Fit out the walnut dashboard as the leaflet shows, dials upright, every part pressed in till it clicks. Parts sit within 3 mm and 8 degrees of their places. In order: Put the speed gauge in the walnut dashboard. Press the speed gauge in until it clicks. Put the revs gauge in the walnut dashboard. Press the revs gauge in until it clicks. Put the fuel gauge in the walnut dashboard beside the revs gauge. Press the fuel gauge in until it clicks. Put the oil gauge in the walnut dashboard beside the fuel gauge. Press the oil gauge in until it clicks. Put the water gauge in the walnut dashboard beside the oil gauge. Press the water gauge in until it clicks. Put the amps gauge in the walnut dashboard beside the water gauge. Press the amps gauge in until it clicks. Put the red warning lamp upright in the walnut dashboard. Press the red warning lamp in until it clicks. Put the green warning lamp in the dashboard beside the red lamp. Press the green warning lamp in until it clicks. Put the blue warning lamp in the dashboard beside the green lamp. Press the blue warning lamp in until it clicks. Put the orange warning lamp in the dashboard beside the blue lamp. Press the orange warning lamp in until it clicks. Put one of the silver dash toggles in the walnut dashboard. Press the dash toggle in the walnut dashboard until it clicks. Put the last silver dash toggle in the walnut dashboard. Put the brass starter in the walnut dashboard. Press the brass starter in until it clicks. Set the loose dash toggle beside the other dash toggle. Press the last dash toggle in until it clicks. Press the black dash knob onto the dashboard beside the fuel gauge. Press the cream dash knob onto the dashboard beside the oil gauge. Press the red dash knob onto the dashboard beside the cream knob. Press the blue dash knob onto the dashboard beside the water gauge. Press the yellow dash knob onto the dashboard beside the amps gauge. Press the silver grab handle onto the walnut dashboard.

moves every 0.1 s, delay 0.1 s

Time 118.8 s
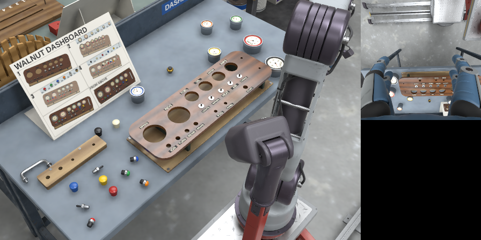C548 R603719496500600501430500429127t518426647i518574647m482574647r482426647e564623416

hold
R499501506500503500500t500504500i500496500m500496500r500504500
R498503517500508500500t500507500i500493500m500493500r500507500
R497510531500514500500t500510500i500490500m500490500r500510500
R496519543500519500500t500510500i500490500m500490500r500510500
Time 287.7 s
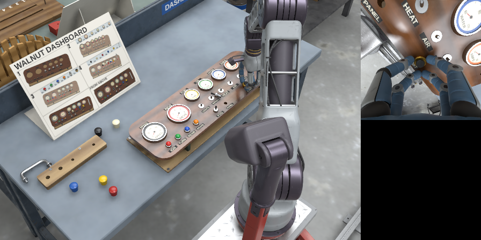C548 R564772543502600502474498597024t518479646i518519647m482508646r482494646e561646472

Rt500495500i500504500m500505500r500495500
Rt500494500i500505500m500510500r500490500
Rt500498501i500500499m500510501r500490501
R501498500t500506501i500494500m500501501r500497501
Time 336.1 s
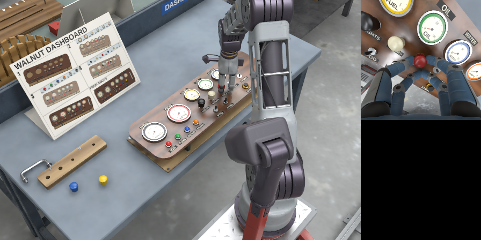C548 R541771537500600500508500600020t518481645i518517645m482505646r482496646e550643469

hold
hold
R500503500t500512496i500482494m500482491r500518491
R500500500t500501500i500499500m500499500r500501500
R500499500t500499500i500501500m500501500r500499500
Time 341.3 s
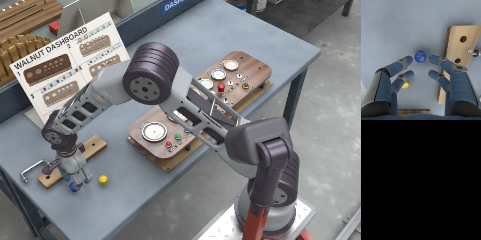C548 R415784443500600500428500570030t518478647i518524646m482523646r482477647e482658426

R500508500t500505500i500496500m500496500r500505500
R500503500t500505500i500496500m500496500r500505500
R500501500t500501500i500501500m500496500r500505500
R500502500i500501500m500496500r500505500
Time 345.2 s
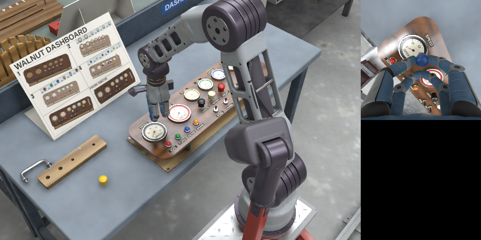C548 R486759496500600500475500597020t518485646i518521646m482506646r482497646e530633442

R547493536501511500500
R547494536501510500500
R547496536500511499500
R547497536500511499500
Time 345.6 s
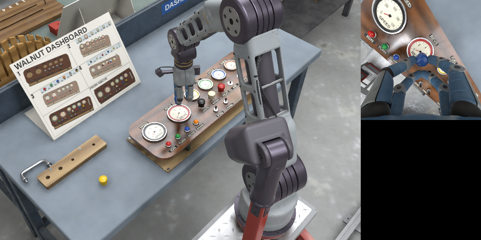C548 R507756512500600500491500600020t518485646i518521646m482506646r482497646e539633447

R547498536501511499500
R547499536501510499500
R547501536500510499500
R547503536500511499500
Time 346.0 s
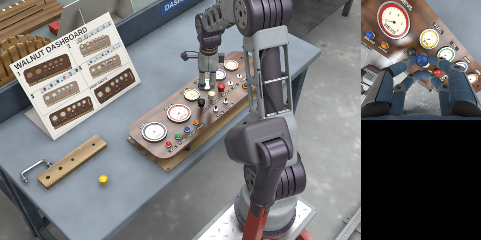C548 R528756527500600500507500600020t518485646i518521646m482506646r482497646e546635455

R546506536500511499500
R543511534501510499500
R539515530501509500500
R526517520500506500500
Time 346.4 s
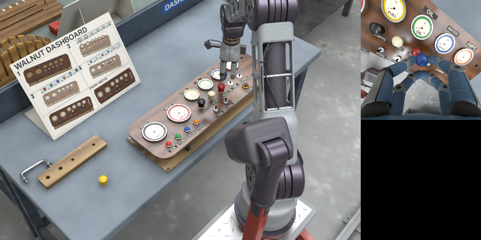C548 R547760542500600500522500597020t518485646i518521646m482506646r482497646e553641466

R514517510500503499500
R505511504501501499500
R502504501
R500501500
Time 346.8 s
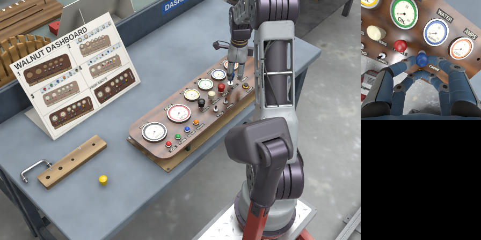C548 R551765545501600500525500597020t518485646i518521646m482506646r482497646e555644471

hold
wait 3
R500502500
R501504500
R501504500501500501500
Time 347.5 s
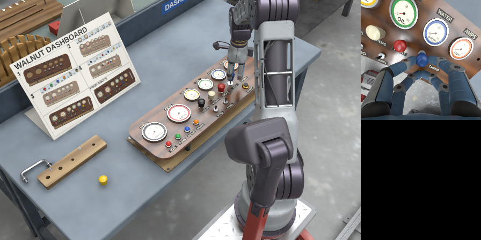C548 R551765545501600500525500597020t518485646i518521646m482506646r482497646e555645471

R500503500
R500504500500500500500
R500505500
R500505500
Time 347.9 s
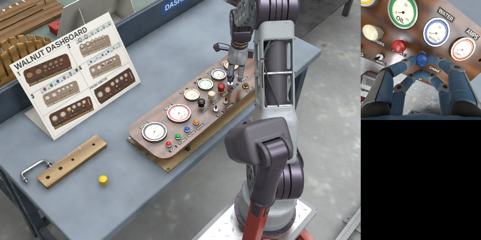C548 R551767545500600501525499597020t518485646i518521646m482506646r482497646e555645472

R500506500
R500507500
R500506500
R500506500
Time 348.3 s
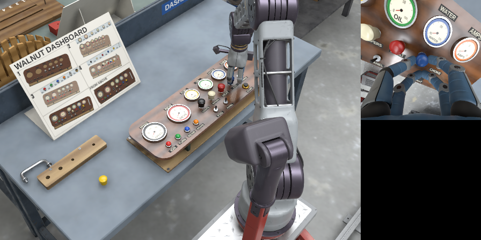C548 R551770545500600501525499597020t518485646i518521646m482506646r482497646e555646473

R500508500
R500509500
R500509500
hold
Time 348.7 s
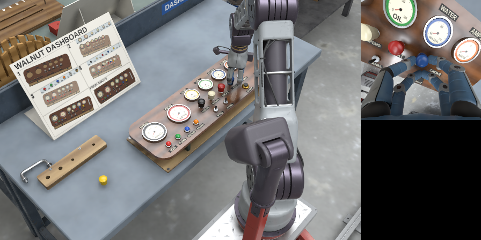C548 R551770545500600501525499597020t518485646i518521646m482506646r482497646e555646473

hold
R500504500t500512495i500481494m500483491r500519490
R500500500t500501500i500499500m500499500r500501500
R500499500t500499500i500501500m500501500r500499500
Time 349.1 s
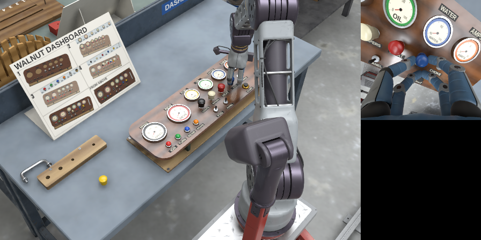C548 R551770545500600501525499597022t518484646i518521646m482507646r482496647e555646473

R499499500
Rt500500499m500500499r500500499
Rt500500499i500500499m500500499r500500499
Rt500496500i500504500m500504500r500496500
Rt500491500i500508500m500510500r500490500
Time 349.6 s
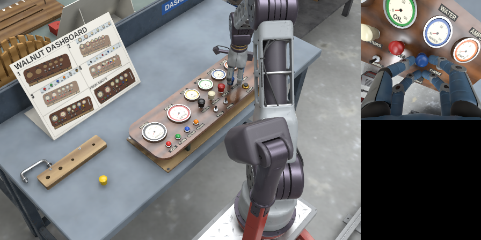C548 R551770545500600501525499597026t518482646i518523646m482509646r482494646e555646473

Rm500513501r500487500
Rt500499501i500501501m500508501r500489500
R499493498t500499500i500502500m500507500r500490500
R496482496500499500500t500497500i500503500m500507500r500491500
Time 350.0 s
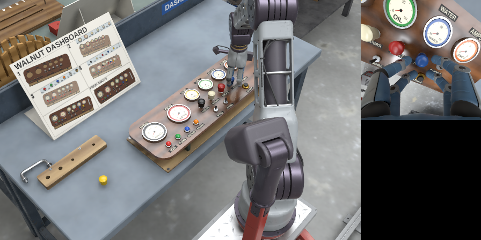C548 R551770545500600501525499597038t518475646i518529646m482520647r482482646e555645472

R486474488500496500500t500497500i500503500r500493500
R474471478500493500500t500499500i500501500
R464474468500490500500t500501500i500499500
R458482464500488500500i500498500
